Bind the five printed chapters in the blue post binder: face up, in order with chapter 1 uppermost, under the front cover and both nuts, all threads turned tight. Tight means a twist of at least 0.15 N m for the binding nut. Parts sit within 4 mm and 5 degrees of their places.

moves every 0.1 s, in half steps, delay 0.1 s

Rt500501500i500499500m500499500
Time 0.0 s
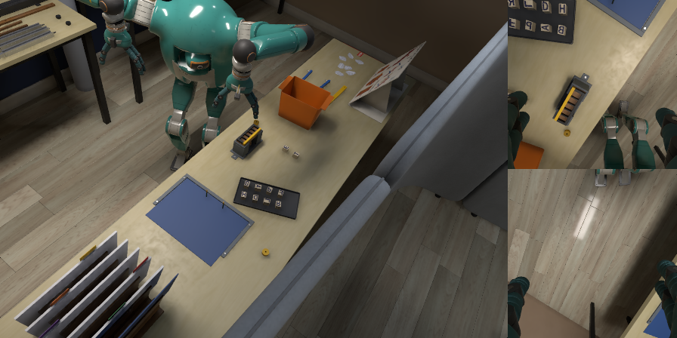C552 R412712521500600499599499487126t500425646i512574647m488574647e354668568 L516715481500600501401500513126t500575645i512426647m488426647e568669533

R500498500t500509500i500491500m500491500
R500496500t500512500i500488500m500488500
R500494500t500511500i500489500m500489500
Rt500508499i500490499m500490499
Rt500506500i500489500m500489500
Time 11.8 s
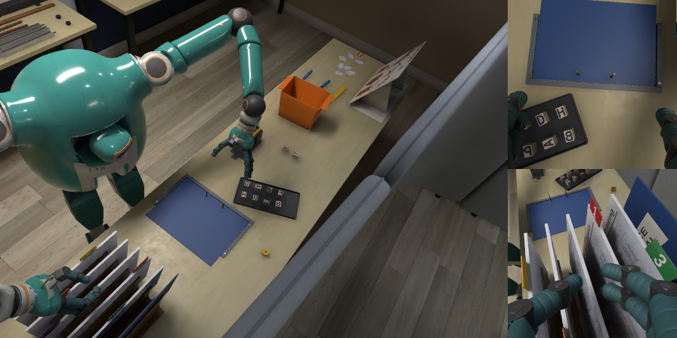C552 R436716321552573545563503422019t500481646i512518647m488518647e342702324 L516745443479593470418500558126t500575645i512426647m488426647e511658525

hold
hold
hold
R497530501t500501500i500499500m500499500
R495558502500498500500
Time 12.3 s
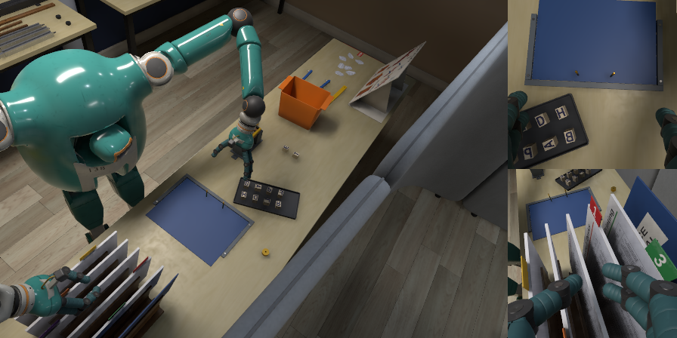C552 R436716321552573545563503422019t500481646i512518647m488518647e342702324 L516745443479593470419500558126t500575645i512426647m488426647e511658525

R496566505
R497556503
R497538501
R497520501t500504500i500496500m500496500
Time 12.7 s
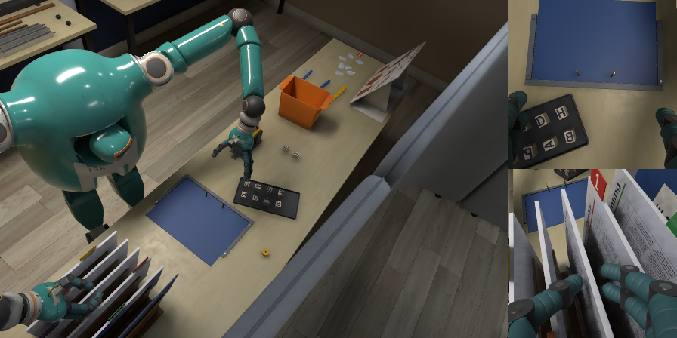C552 R435729321552572545563503423018t500482645i512517647m488517647e340708326 L516745443479593470419500558126t500575645i512426647m488426647e511658525

R499508502t500505500i500495500m500495500
Rt500505500i500495500m500495500
Rt500505500i500495500m500495500
Rt500500499i500495500m500495500
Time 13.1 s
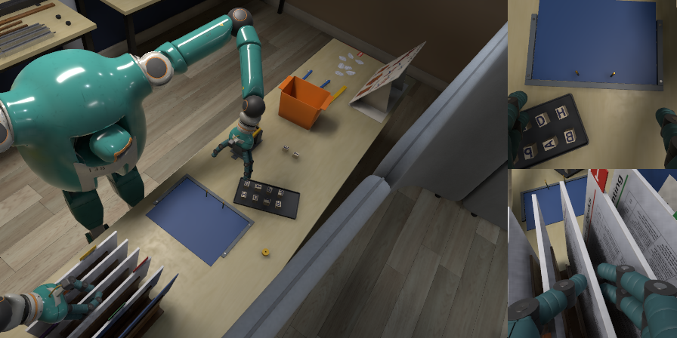C552 R435731321552573545563503423009t500487646i512512647m488512647e339709327 L516745443479593470419500558126t500575645i512426647m488426647e511658525

Rt500499500i500495500m500495500
Ri500494500m500494500
Rt500506498i500496498m500495498
Rt500519491i500488493m500487493
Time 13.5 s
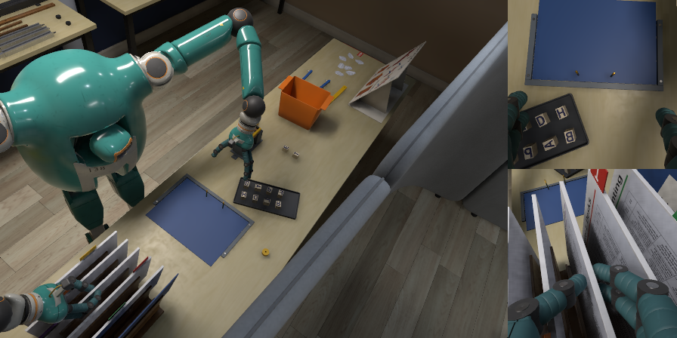C552 R435731321552573545563503423004t500486646i512507647m488508647e339709327 L516745443479593470419500558126t500575645i512426647m488426647e511658525

Rt500529483i500481488m500479488
Rt500531481i500478487m500476486
hold
R501494498t500529482m500476486
R506474496502500501500i500478487
R515448500505496504500
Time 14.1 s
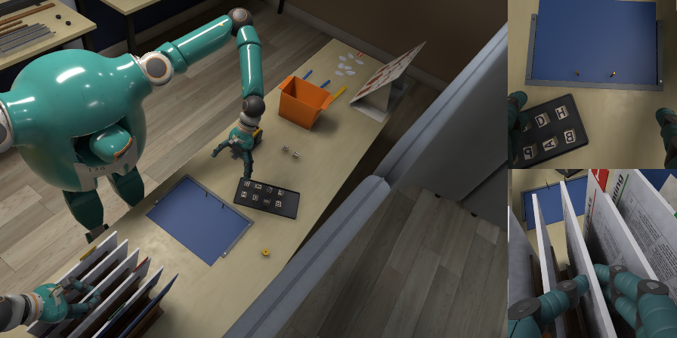C552 R435731321552573545564503423000t500490644i512506645m488507646e340709327 L516745443479593470419500558126t500575645i512426647m488426647e511658525

R535432520508490508500
R555432544513486510500 L502502501
R567454571511486509500
R570484589508490508500
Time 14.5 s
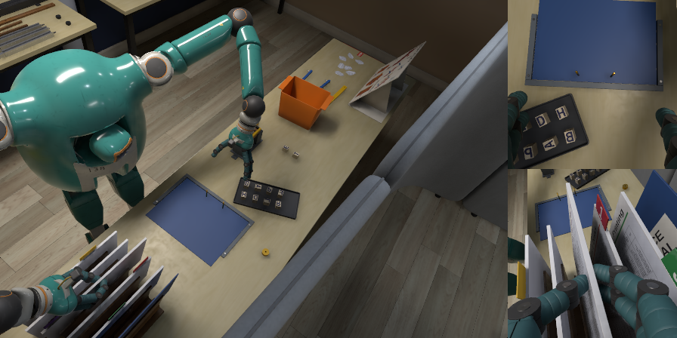C552 R442718326545572553568511428000t500490644i512506645m488507646e351704323 L516745443479593470419500558126t500575645i512426647m488426647e511658525

R571498597505494504500
R571498597504496502500
R571500598
R571500597
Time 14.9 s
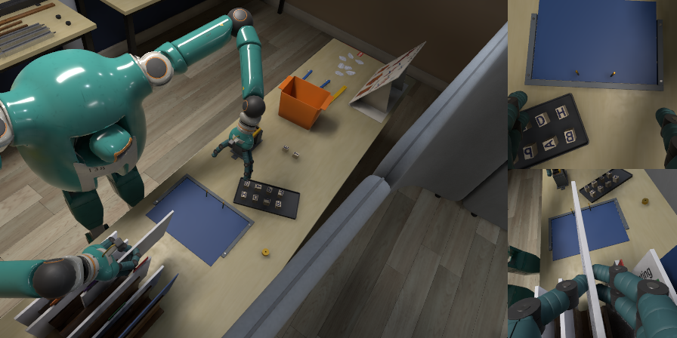C552 R457716347538572558572517433000t500490644i512505645m488507646e367705323 L516745443479593470419500558126t500575645i512426647m488426647e511658525

R573498597
R572498599500502500500i500479489e573498519
R571500598502502501500e574496521
R568500595504504502500
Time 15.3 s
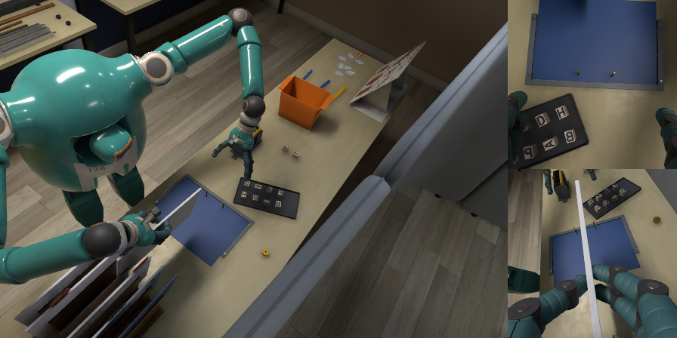C552 R473717368538572558572517433000t500489644i512505645m488506645e382706327 L516745443479593470419500558126t500575645i512426647m488426647e511658525

R554502580508516506500
R536498562513528510500
R512500533515538511500
R492502509518544510500
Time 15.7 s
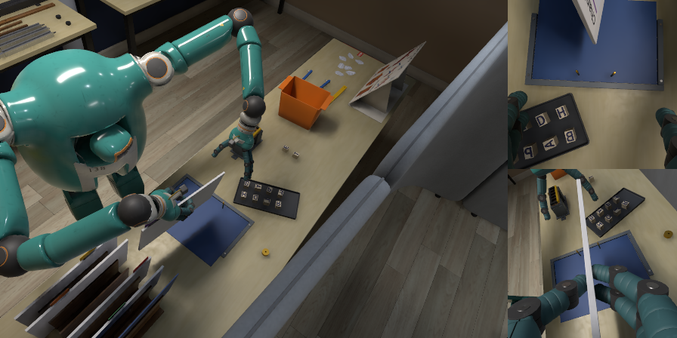C552 R484717386541570558563524426000t500489644i512505645m488506645e395707332 L516745443479593470419500558126t500575645i512426647m488426647e511658525

R477506497519546511500
R472508494521546511500
R469510502524544510500
R466516509529542508500
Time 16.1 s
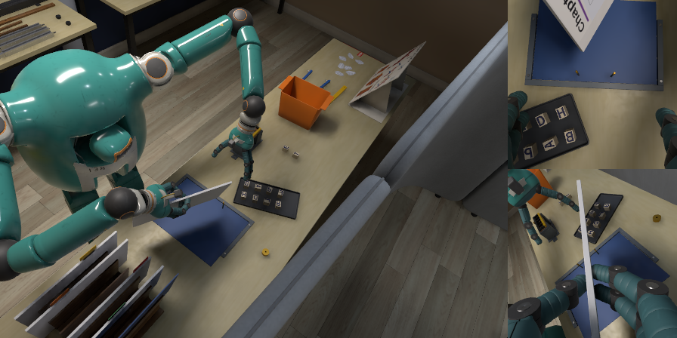C552 R481718387554567552534539415000t500489644i512505645m488506645e387711330 L516745443479593470419500558126t500575645i512426647m488426647e511658525

R461524515534538508500
R458530521537534505500
R459536524540532502500
R462540523542530499500t500530481i500481490m500477488
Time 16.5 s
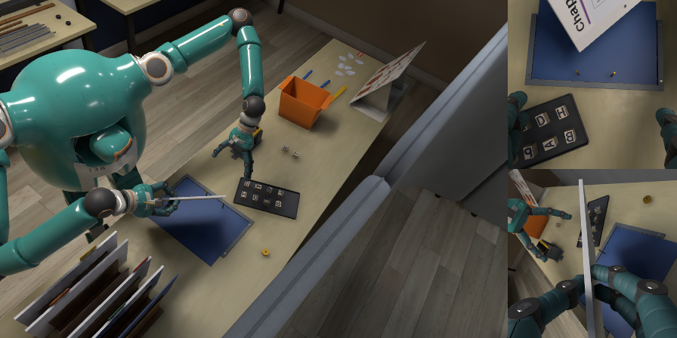C552 R473723390565558550507561421000t500489645i512505645m488507645e374721331 L516745443479593470419500558126t500575645i512426647m488426647e511658525

R467542516542526494500
R468544512543524492500
R474546510543524491500
R479548508544524489500
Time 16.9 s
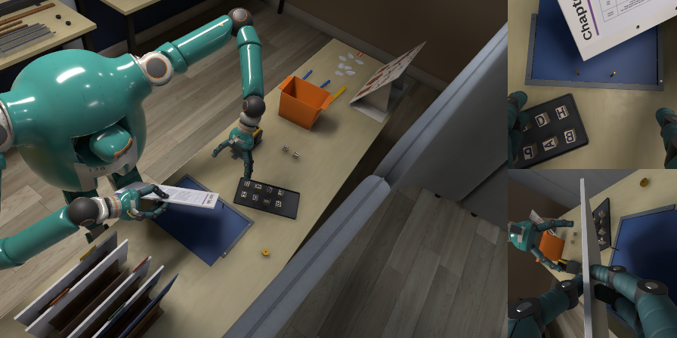C552 R466731394576540551495582444000t500489645i512504645m488507646e356738341 L516745443479593470419500558126t500575645i512426647m488426647e511658525

R486548507543522486500
R497550507541524485500e440544578
R515552506539526485500t500531480i500483492e464544582
R533554505538528484500e488544582
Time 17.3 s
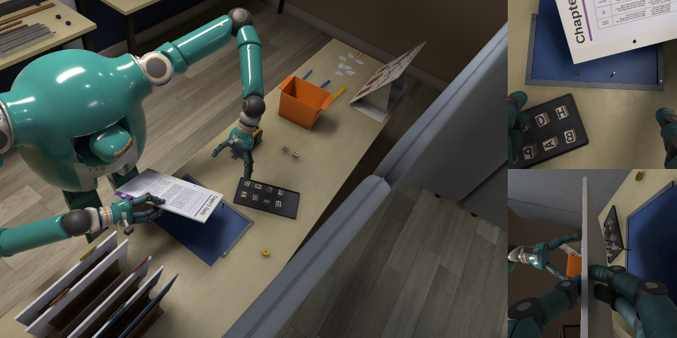C552 R464741395588516545496596474000t500489645i512504644m488507646e340751358 L516745443479593470419500558126t500575645i512426647m488426647e511658525

R556558502532532481500e521540568
R575558502526532481500e553522523
R565552500515524485500e572482440
R541546492507516490500e566460409
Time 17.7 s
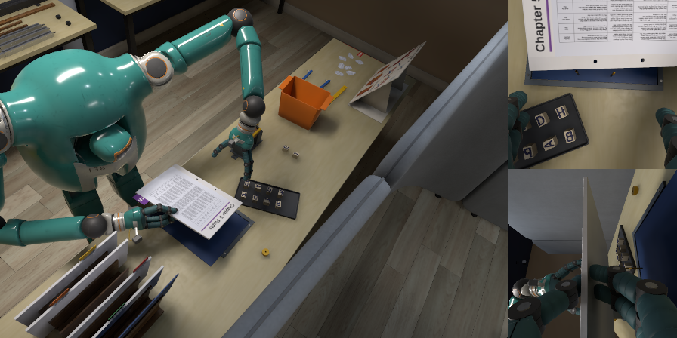C552 R475753395597495526505600498000t500489645i512504644m488507646e344759371 L516745443479593470419500558126t500575645i512426647m488426647e511659525

R515530487502508495500
hold
R500496500
Rt500532479i500484493
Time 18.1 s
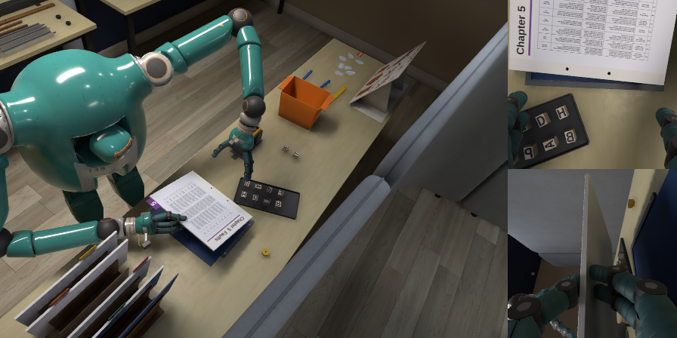C552 R481760393598491518510600500000t500488645i512504644m488507646e353753359 L516745442479593470419500558126t500575645i512426647m488426647e511658525

hold
hold
hold
R501496503
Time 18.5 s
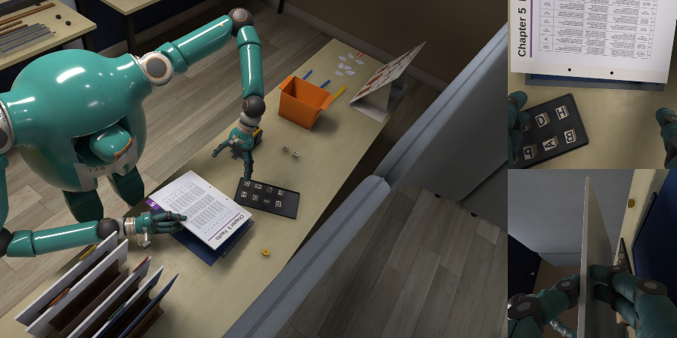C552 R481760393598491519509600500000t500488645i512504645m488507645e353753359 L516745443479593470419500558126t500575645i512426647m488426647e511658525

hold
hold
R500496500502500496500
hold
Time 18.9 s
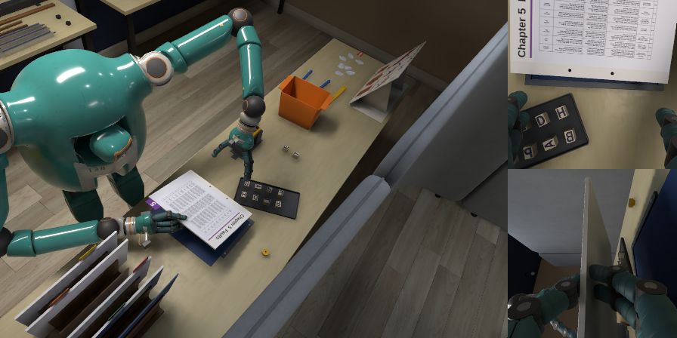C552 R481760394598491519509600500000t500488645i512504645m488507645e353753359 L516745443479593470419500558126t500575645i512426647m488426647e511658525

R498502499503498499500
R493510497504496502500
R489512495504496500500t500532478i500485493m500477488
R493512497503496499500
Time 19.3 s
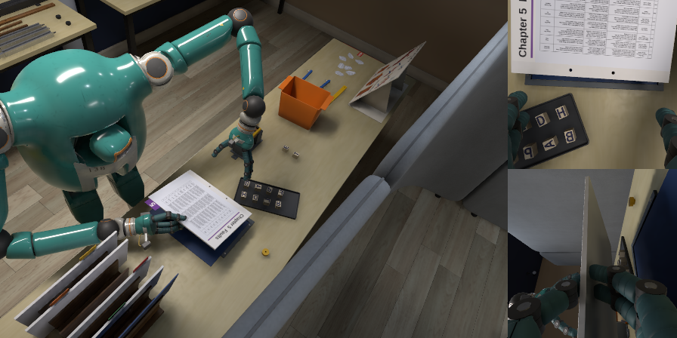C552 R480761393597490520510600501000t500488645i512504645m488507645e354751356 L516745443479593470419500558126t500575645i512426647m488426647e511658525

R498508499
hold
hold
hold
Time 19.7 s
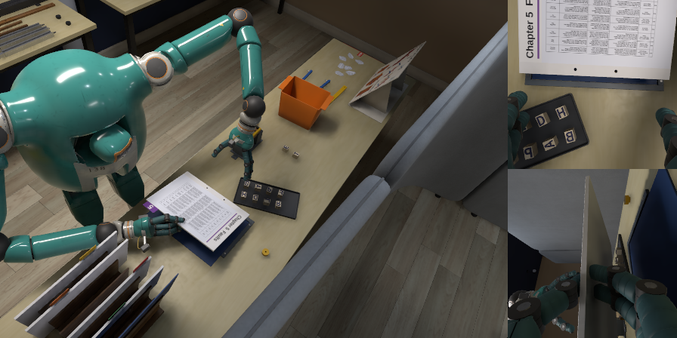C552 R479763393597490522510600502000t500488645i512504645m488507645e355749353 L516745443479593470419500558126t500575645i512426647m488426647e511658525

hold
R502504501502500501500
R502510501
R502512501501502503500
